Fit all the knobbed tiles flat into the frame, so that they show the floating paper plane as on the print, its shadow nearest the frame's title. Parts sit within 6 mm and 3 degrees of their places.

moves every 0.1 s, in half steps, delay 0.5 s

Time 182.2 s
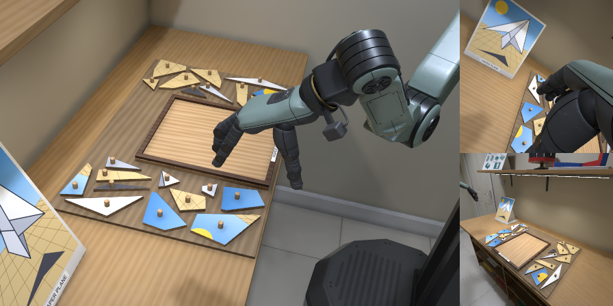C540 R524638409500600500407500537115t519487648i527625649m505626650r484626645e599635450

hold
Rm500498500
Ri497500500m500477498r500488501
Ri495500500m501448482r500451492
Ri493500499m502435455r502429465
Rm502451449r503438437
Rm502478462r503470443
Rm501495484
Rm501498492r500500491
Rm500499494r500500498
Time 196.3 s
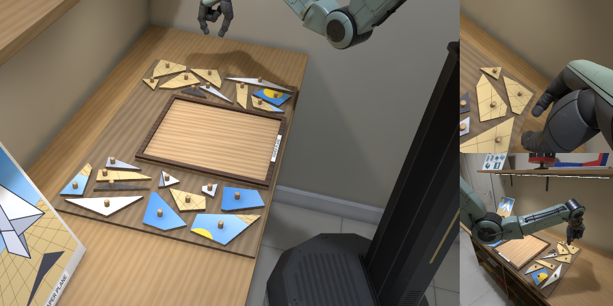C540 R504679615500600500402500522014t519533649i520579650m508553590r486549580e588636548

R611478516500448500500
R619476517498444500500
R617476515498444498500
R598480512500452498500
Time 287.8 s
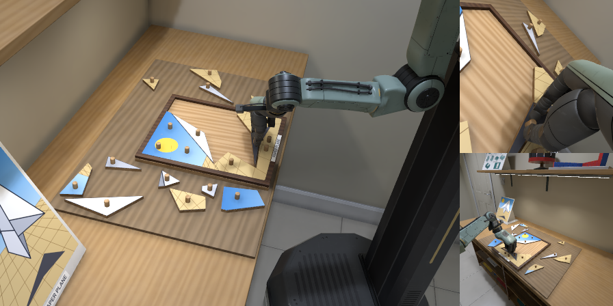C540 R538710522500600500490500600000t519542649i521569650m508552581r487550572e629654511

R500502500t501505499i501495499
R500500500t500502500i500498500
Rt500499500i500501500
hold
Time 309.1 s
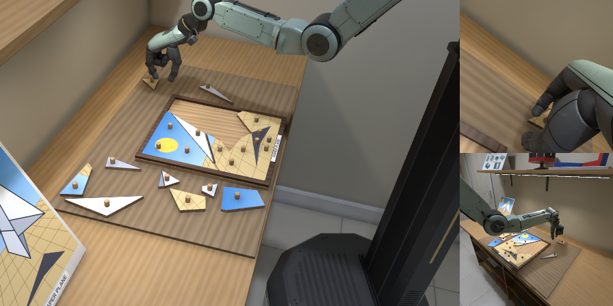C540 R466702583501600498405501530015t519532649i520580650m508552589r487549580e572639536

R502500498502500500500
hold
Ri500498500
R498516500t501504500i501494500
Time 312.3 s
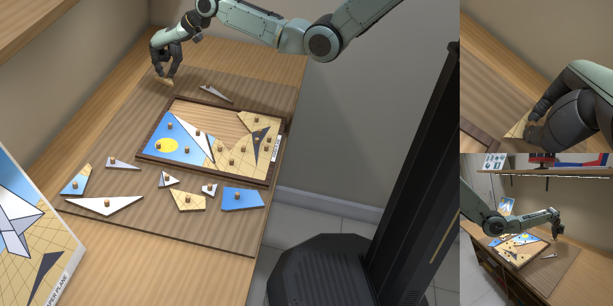C540 R473699577499600501400499507001t519540649i522567651m508553580r487550571e577642535

R580502404497426496500
R580502404497426496500
R578502406497426496500
R577502409497428496500
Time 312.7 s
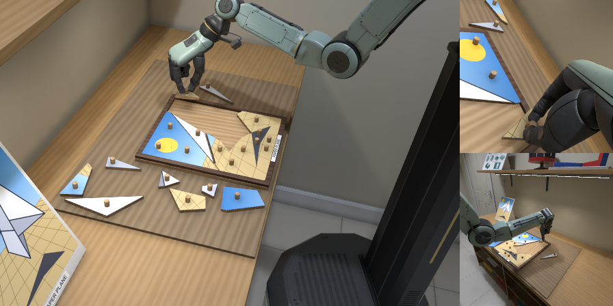C540 R490699557499600501411500454001t519540649i522567651m508553580r487550571e588648529

R567500423498440498500
R550500440498454498500
R526500467497474496500
R508502488497490496500
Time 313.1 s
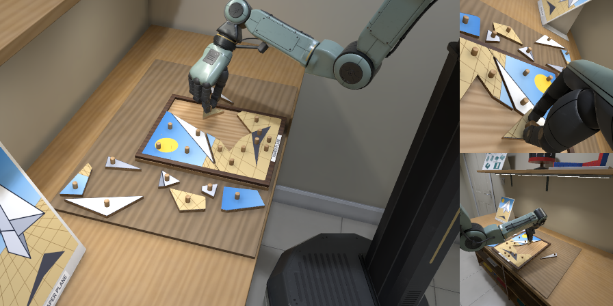C540 R508700536499600501449501414001t519540649i522567651m508553580r487550571e594651523

hold
hold
R498512498
R497524496
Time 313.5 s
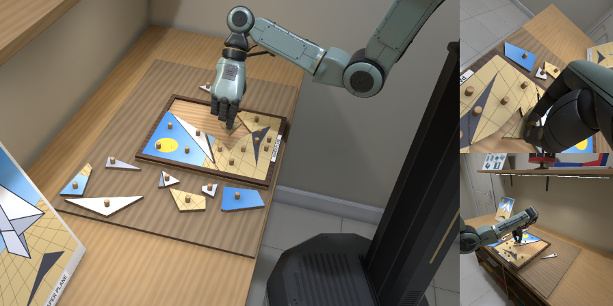C540 R519699523499600501481501402001t519540649i522567651m508553580r487550571e598652519

R498530498
R500532500
R500530500
R502526498
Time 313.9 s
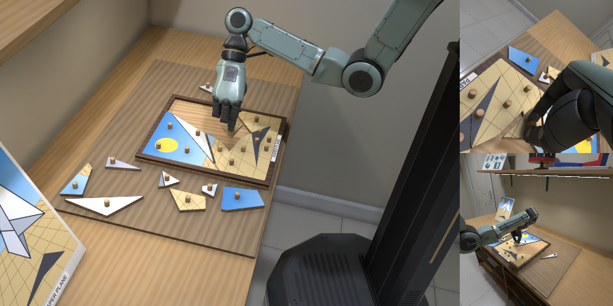C540 R519701522500600500483500402001t519540649i522567651m508553580r487550571e597652519

R501516492
R499506486
R497502486
R499502492
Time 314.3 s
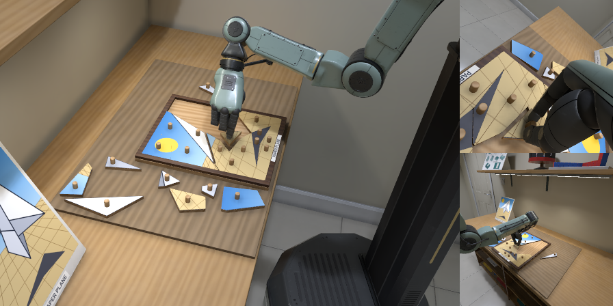C540 R518708522500600500483500402001t519540649i522567651m508553580r487550571e597652519

R499502496
R500502500
R500502500
hold
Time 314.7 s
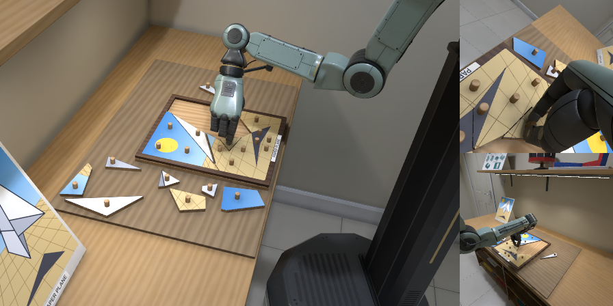C540 R518710520500600500483500402001t519540649i522567651m508553580r487550571e598652518

hold
R500500500t501505499i501495499
Rt500502500i500498500
R500500500t500499500i500500499
Ri500501500
Rt500499500
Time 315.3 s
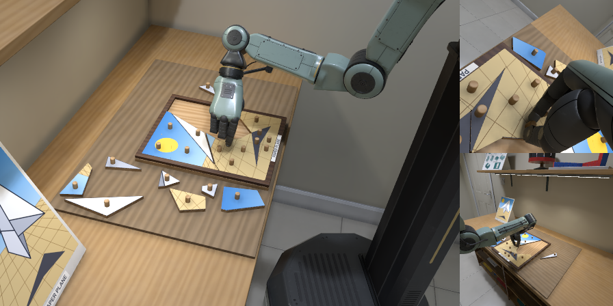C540 R518710519500600500483500402001t519540649i522567651m508553580r487550571e598652518

Rt500499500i500501500
Rt500497500i499503500
R500496500t501494500i499509499m500500503r500499503
R500482500t500492499i498513499r500498505
R498468498500498500500i499510499r500499506
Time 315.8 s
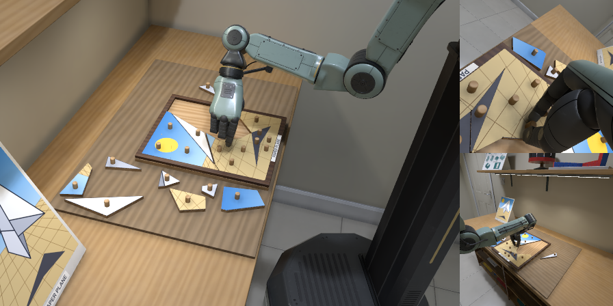C540 R518710519500600500483500402003t519538649i522568651m508553580r487550571e598652518

R485464486500494500500t500498500i499505500m500500503r500499505
R468468469500490500500t500501500r500500504
R443480443500482500500t500502500m500500503
R421490425500474500500t500502500m500500503
R414496418500470500500
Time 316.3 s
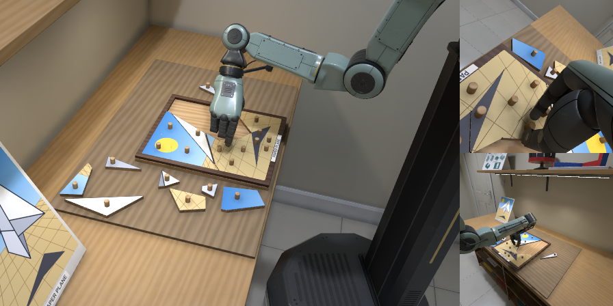C540 R518708519500600500483500402014t519532649i521577650m508553583r487549574e597652518

R414498418498470500500m500500503
R423500427498474500500
R433500435500478502500
R440502440498480502500
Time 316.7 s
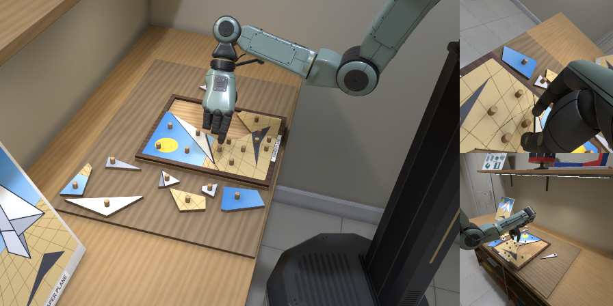C540 R509702510500600500494500400016t519532649i520580650m508553586r487549579e585648518

R448504449498482502500
R458506461498486502500
R478502480498492502500
hold
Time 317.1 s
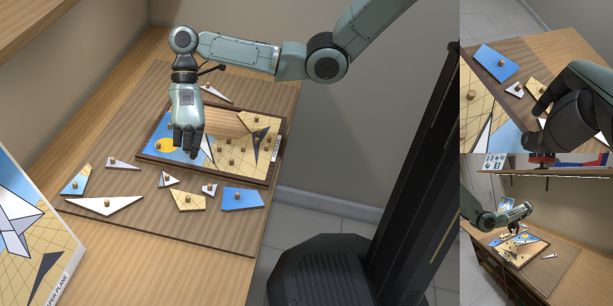C540 R491702493501600500515500401015t519532649i520580650m508552589r487549579e563638514

R500500502
R500500502
hold
R498506500t500502500i500497500
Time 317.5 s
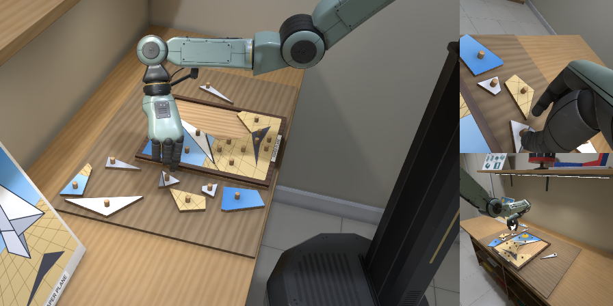C540 R480703483500600500528500404015t519532649i520580650m508552589r487549579e550628510

R498528498t500505500i501494500
R496544499t500505500
R498544500t500505500i501494500
R498532500t500504500i501494500
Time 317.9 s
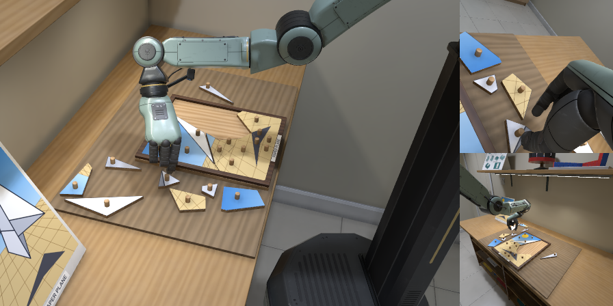C540 R480703483499600500528500404015t519532649i520580650m508552589r487549579e551628510

R500520500t500504500i500494500
R500506500t500504500i501494500
R500502500t500505500i501494500
Rt500502499i500497499
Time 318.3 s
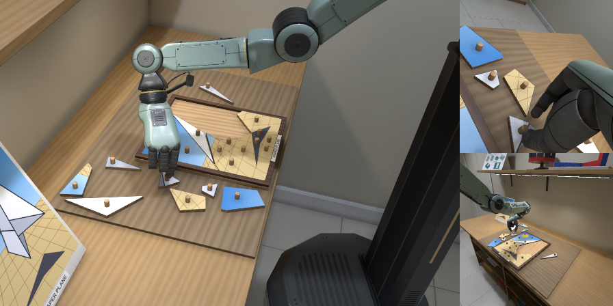C540 R479709483500600500528500404008t519537649i521575650m508553589r487549579e546624510

Rt501505498i501494497m500500498r500500498
Rm500499496r500500496
Rt500507498i501493498
Rm500500496r500500497
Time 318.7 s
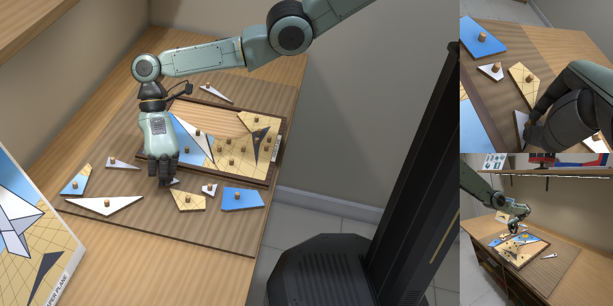C540 R479713483500600500528500404002t520540649i521570651m508553589r487549579e545622510

Rm500500496r500500497
hold
R500496500t501506499m500500497r500501497
R500476500
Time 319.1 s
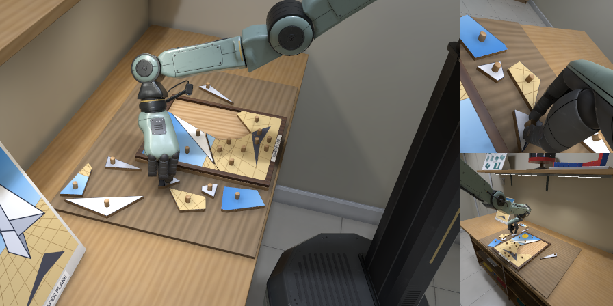C540 R479713483500600500528500404000t520541648i522568650m508552587r487549577e545622510

R502460502500502500500
R507458507502510498500
R510464512502518498500
R513470518500524500500
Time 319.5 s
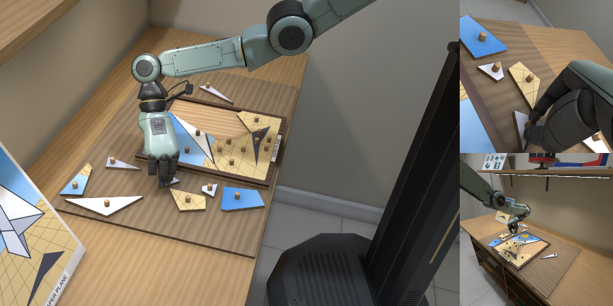C540 R479713483499600500528500404000t519541648i522568650m508552582r487549573e545622510

R519478525498532500500
R526484530498540500500
R528486531500544500500
R531492537500552498500
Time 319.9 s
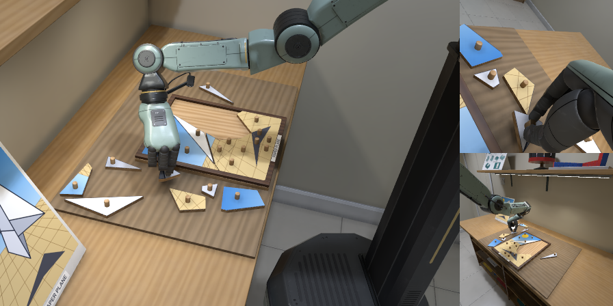C540 R480705484500600500523500403000t519541649i522568650m508552581r487550572e553630511

R537498546500562498500
R540502552500568500500
R542502551500572500500
R544500553500574500500
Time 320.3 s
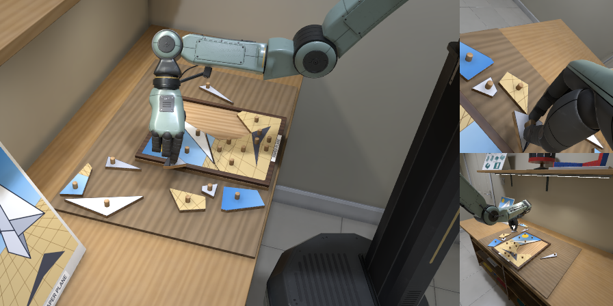C540 R484700489499600500497500400000t519541649i522568650m508552581r487550572e568641514

R544500553502574500500
R542502553502574500500
R543502555502574500500t502507498m500501499
R542502553502572500500
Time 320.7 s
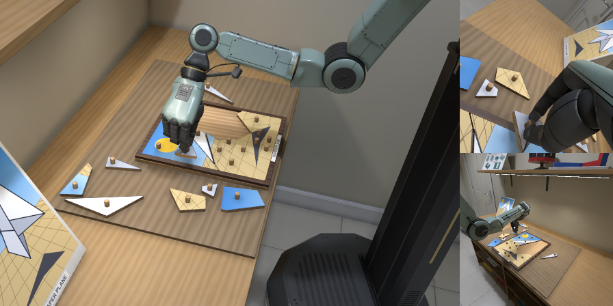C540 R491700498500600500457500410000t519541649i522568650m508552581r487550572e585648515

R542502553502572500500
R540502552502570500500
R540502550502570500500
R537500546502564500500
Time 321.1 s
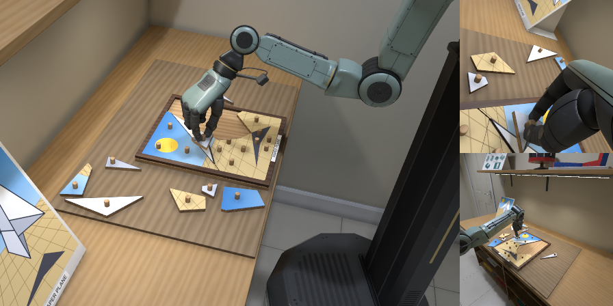C540 R502699511500600499411500454000t519541649i522568650m508552581r487550572e612654511

R529500537502552500500
R521502527502538500500
R511502514504518499500
hold
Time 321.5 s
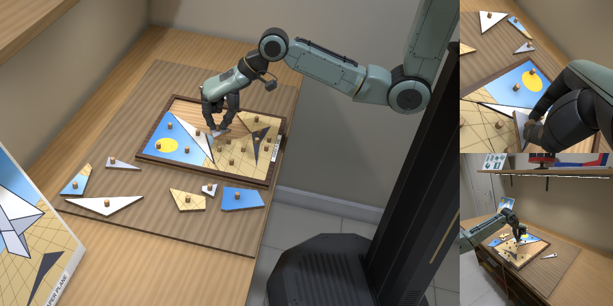C540 R512700523500600499400500507000t520542649i522568651m508553580r487550572e627655507

hold
hold
R500500500500500500500
R498506500
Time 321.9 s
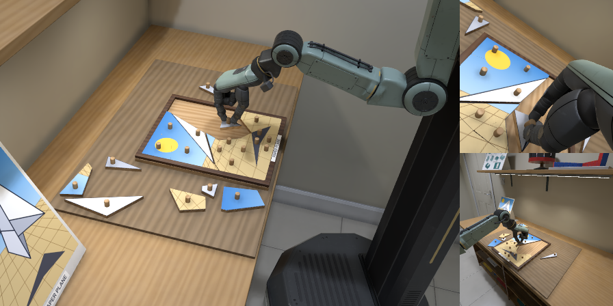C540 R518700530500600499409500541000t520542649i522568651m508553580r487550572e631654507

R496516503500498500500
R496526503
R498532502
R500534500
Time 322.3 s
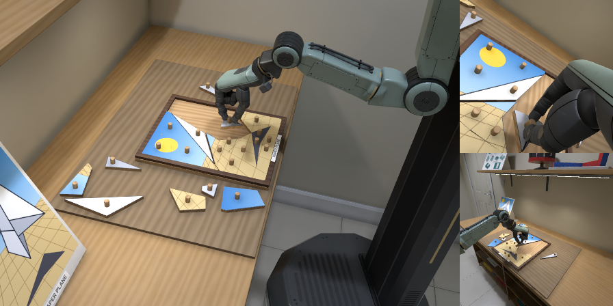C540 R518700531500600500409500542000t520542649i522568651m508553580r487550572e631654507

R500530500
R500522500
R502512498
R501504494
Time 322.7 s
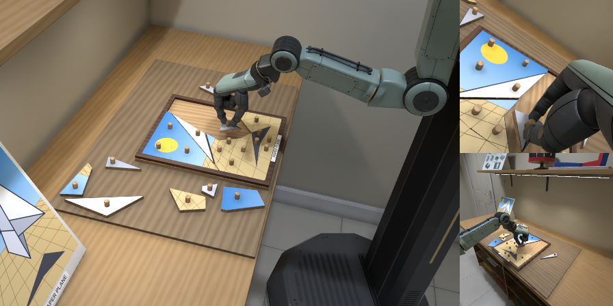C540 R517705531500600500409500541000t520542649i522568651m508553580r487550572e631654507

R501502492
R501502494
R500502498
R500504500
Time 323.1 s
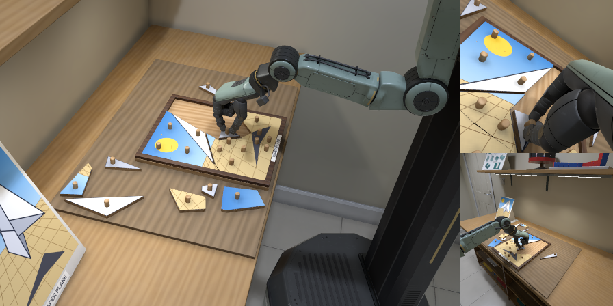C540 R517710531500600500409500541000t520542649i522568651m508553580r487550572e631654507

hold
hold
R500502500t501504499i501496499
R500500500t500501500i500499500
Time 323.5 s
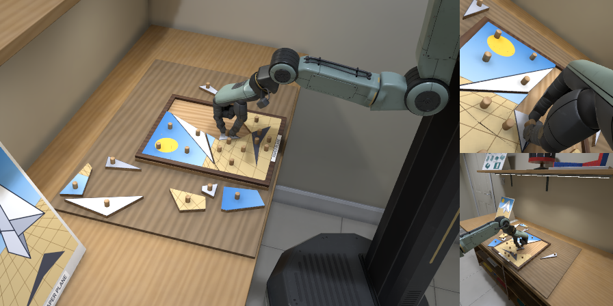C540 R517710530500600500409500541000t520541649i522568650m508553580r487550572e632654507

Rt500499500i500501500
hold
Rt500499500i500501500
Rt500499500i500501500
Rt500496500i499505500
R500498500t500492500i498511499m500500503r500499503
R500482500t500492500i498513499m500501504r500499505
R499466496t500496500i499508499m499502505r500499506
R492464481500496500500i500502500m499500503r500500505
R484468458500492500500m500500503r500500503
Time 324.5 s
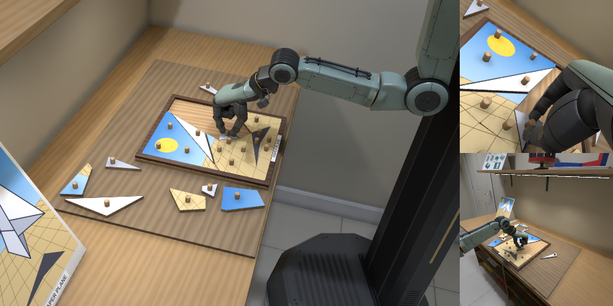C540 R517710530500600500409500541003t519539649i522570651m508553580r487550572e632654507

R472478424500488500500i500498501m500500502r500500502
R462488395500486498500i500498500m500500502
R458496384500484498500m500500502
R458500382498482500500
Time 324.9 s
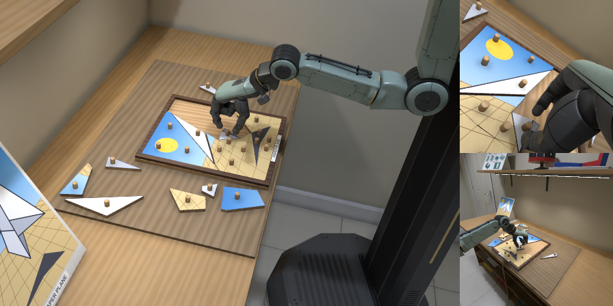C540 R517706529500600500409500541017t519532649i520582650m508555584r487549577e631654507

R458500384498482500500m500499501
R458500384498482500500m500499501
R458502384498482500500m500499501
R461504387498482500500m500499501
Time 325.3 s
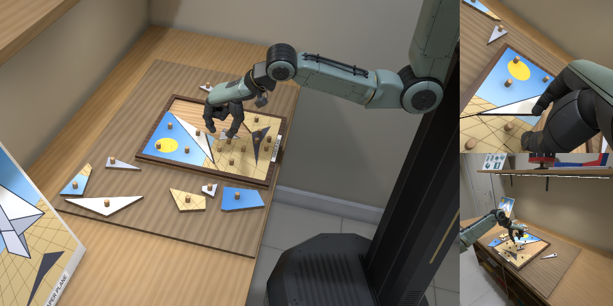C540 R510701510500600501405500532016t519532649i520580650m508554587r487549580e624655509

R466506405496486501500
R475506429496490501500
R487504464498494500500
R496502491
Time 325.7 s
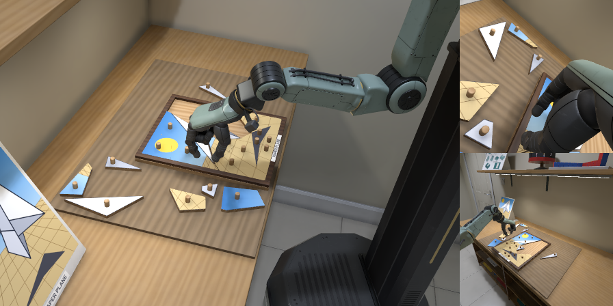C540 R501701484500600501402500519015t519532649i521580650m508553589r487549580e611654506

hold
hold
hold
R500524502t500502500i500499500
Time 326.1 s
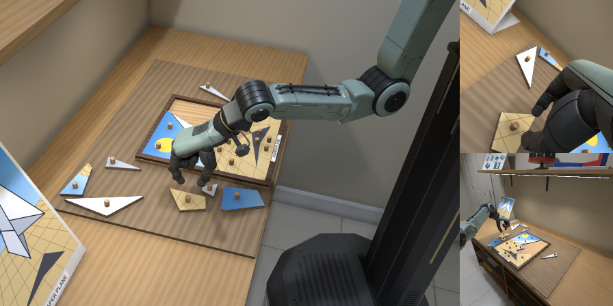C540 R494703465500600501400500509015t519532649i521580650m508552589r487549580e603653502

R499546504t500506500i500496500
R499546504
R498534500t500505500i500496500
R500520500t500505500i501495500
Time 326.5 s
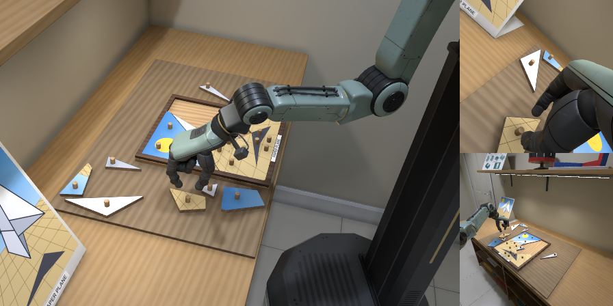C540 R494703465500600500400500509015t519532649i521580650m508552589r487549580e603653502

R502508500t500505500
Rt500505500i501495500
R500500500t500505500i500495500
Rt500505500
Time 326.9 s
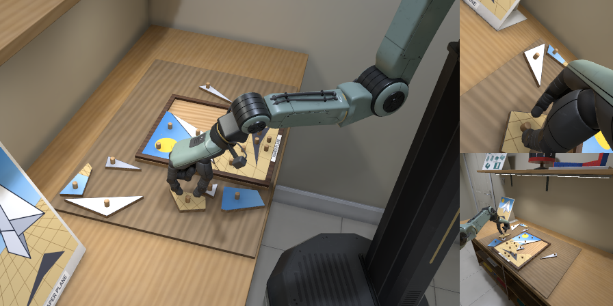C540 R494711466500600500400500509008t519537649i521576650m508552589r487549580e603653502

Rt500503499i500497499r500500499
Rt501505498i501496498m500500497r500500497
R500502500m500500496r500500496
Rt500508498i501493498
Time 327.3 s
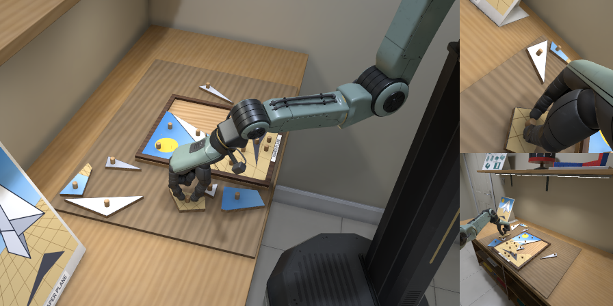C540 R494713466500600500400500509000t520542649i522572650m508552589r487549580e603653502

Ri501493499m500500496r500500497
R500496500m500500496r500500497
R500478500
R501460504t501507498m500500497r500501497
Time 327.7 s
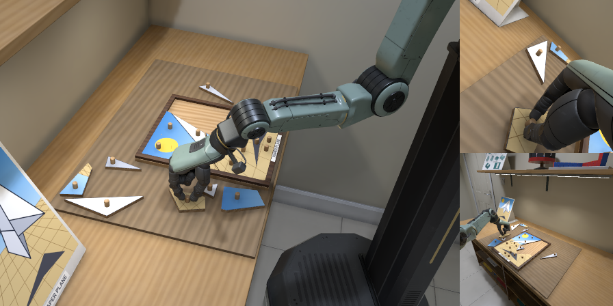C540 R494713466500600500400500509000t520543649i521571650m508552588r487549578e603653502

R506452519500506500500
R516452542500514498500
R528462576500524498500
R536476605500534500500
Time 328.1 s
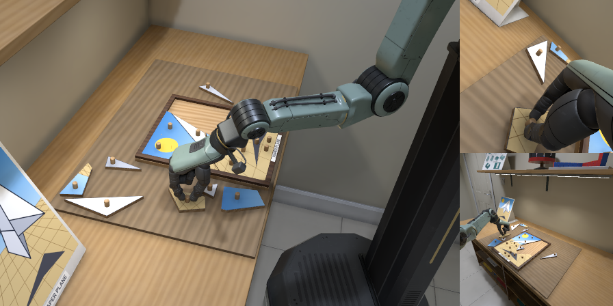C540 R494712466500600500400500509000t519544649i522571651m508552583r487549574e603653502

R540488617500538500500
R542496618502540500500
R542502616502540500500
R540502617502538500500
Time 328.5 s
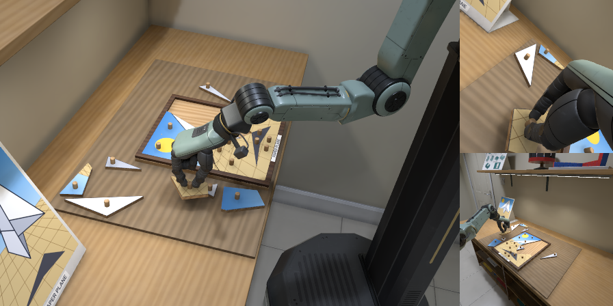C540 R496702472500600500401500516000t519544649i522571651m508552581r487550571e608654504

R540502617502538500500
R542502616502540498500
R542502616502540498500
R539502615502538500500
